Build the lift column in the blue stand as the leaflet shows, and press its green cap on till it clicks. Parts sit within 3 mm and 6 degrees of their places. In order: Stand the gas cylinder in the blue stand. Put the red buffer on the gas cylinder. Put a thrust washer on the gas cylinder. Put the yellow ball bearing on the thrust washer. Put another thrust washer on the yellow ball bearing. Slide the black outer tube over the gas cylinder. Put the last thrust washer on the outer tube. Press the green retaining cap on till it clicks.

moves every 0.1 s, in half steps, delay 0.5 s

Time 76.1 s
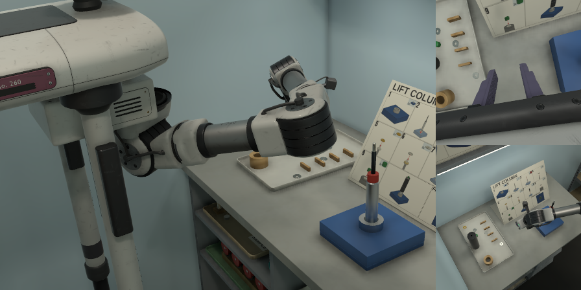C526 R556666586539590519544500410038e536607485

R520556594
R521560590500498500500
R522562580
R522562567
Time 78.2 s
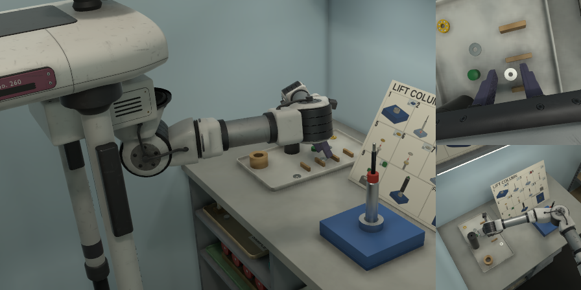C526 R566701639538590520546500411038e543629539

R500506500
R500506500
R500508500
R500500500
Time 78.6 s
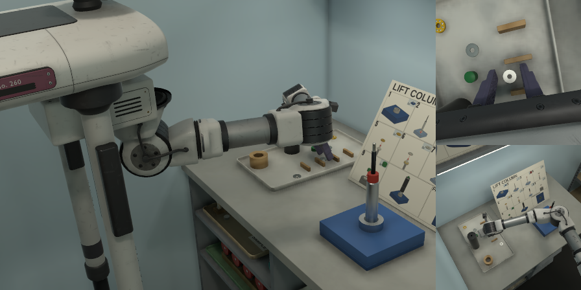C526 R567703639538590520546500411038e543631539

hold
hold
hold
hold
hold
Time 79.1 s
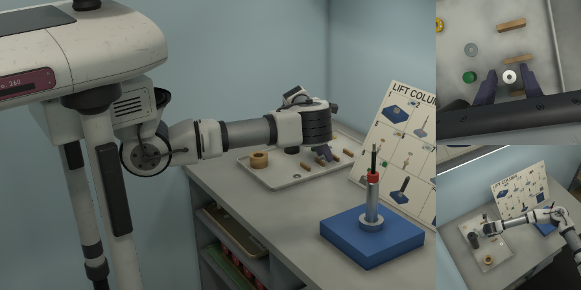C526 R567704639538590520546500411038e543631539

R500500500500500500480
R500502500
hold
hold
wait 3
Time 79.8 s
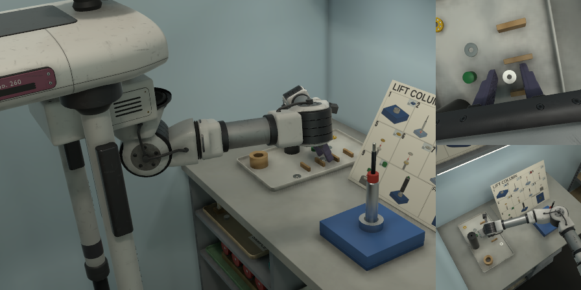C526 R567704639538590520546500411038e543631539

hold
R500480494
R501456484
R503436468
R506428452
R507426435
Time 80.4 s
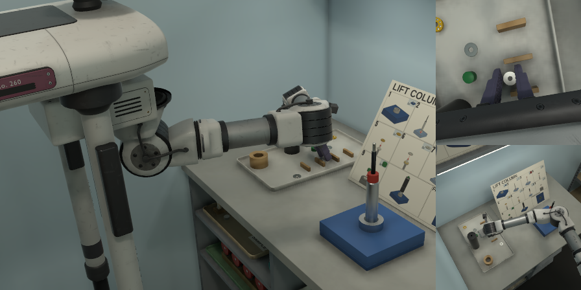C526 R567704639538590520546500411022e543631539

R508426425
R508430419
R508432417
R507436414499502502500
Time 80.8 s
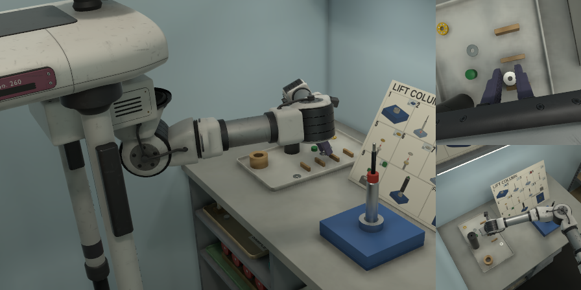C526 R567696635538590520546500411022e544627535

R507438412
R509440413
R510440411
R508442411
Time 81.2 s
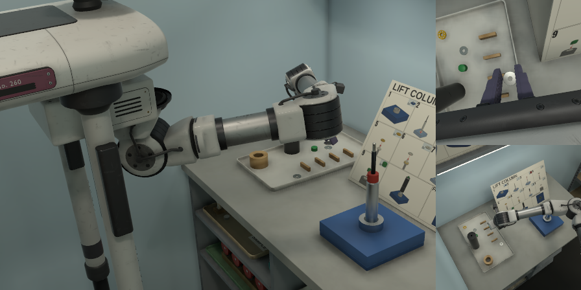C526 R568681620538590520546500411022e545617519

R508444409
R508446409
R509446407
R509448407
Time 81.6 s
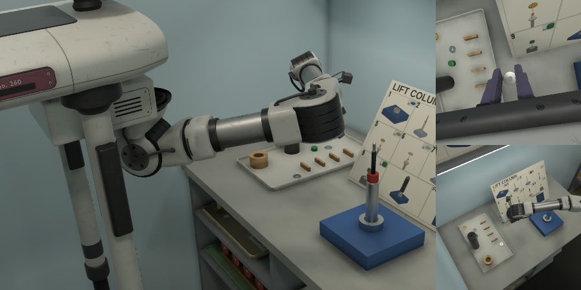C526 R569667602538590520545500411022e541610500

R509450407
R507452406
R508454404
R509458400500502500500
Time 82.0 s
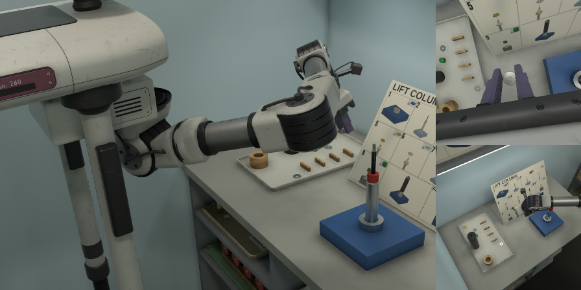C526 R571655582538590519545500411022e534605482

R511462401
R509474407
R508486417
R506506439
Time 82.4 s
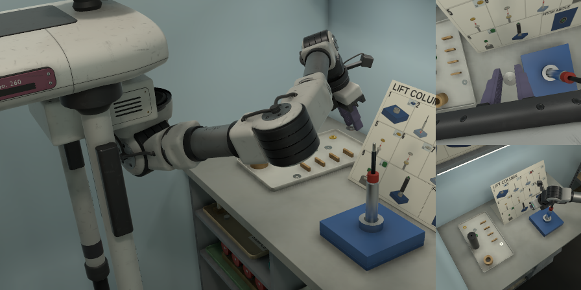C526 R572644563538591519545500411022e523602466

R503520463
R503520484
hold
hold
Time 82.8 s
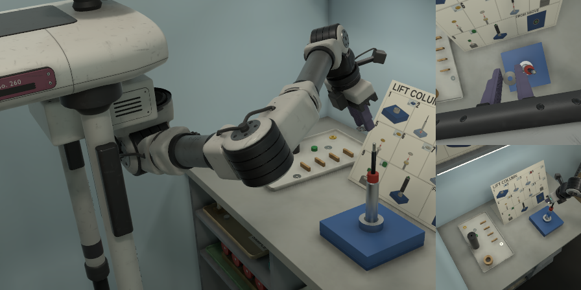C526 R574637542538591519545500411022e511604453

hold
R509500505
R516502509
R517504511
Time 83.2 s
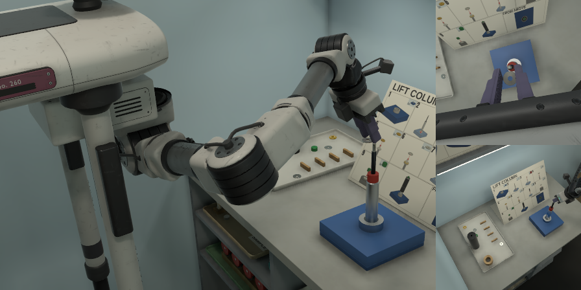C526 R575639533538591519545500411022e505607447

R514506508
R509508505
R504512501501500498500
R500518500
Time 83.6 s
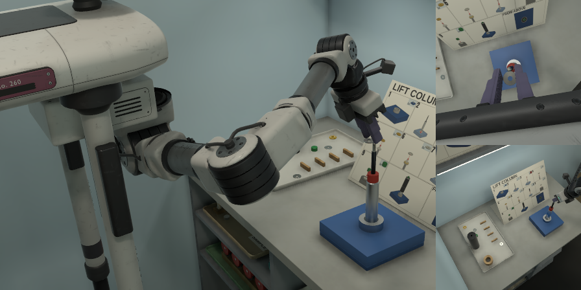C526 R576639533538591519545500411022e506607448

R500524500
R500522500
R500516500
R500508500
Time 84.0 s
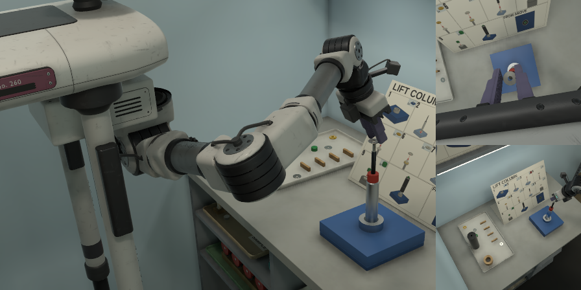C526 R579641535538591519545500411022e509607450

hold
hold
hold
R500500500500500500516
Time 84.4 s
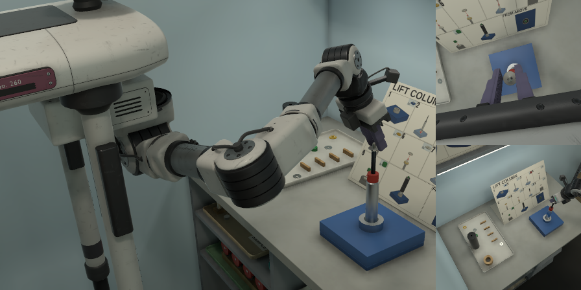C526 R579645535538590519545500411022e508610449

hold
hold
hold
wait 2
R501488502
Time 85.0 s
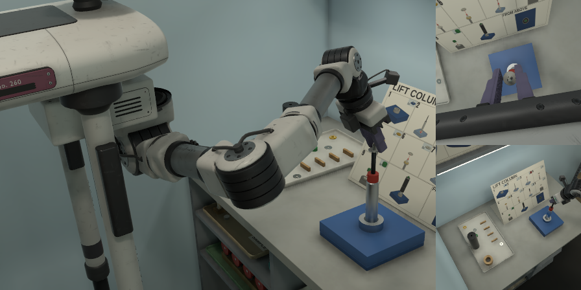C526 R579646535538590519545500411027e508610449

R502466509500498500500
R508452529500494500500
R517452561500486500500
R523468590500480500500
R523490605500478500500
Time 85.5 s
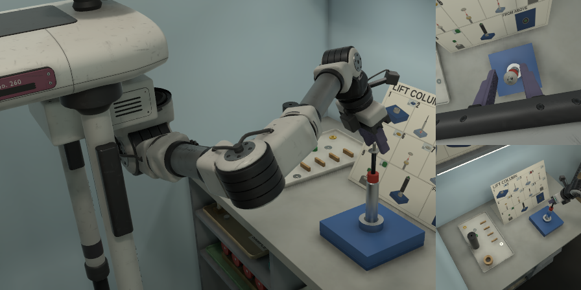C526 R579646535538590519545500411038e508610449

R519510610501478498500
R517520610501476498500
R516528609501476498500
R514534608501478498500e552522576
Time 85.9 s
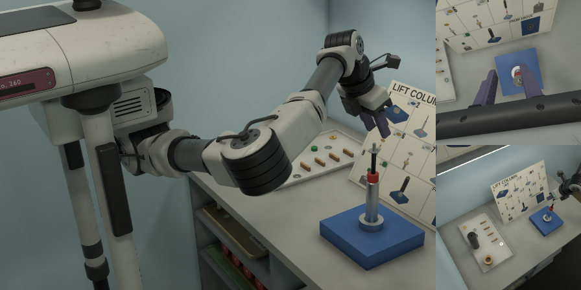C526 R581637541537590521549500413038e513606454

R509538609502478499500
R505542608502476499500
R504542606501476498500
R502546605501478498500
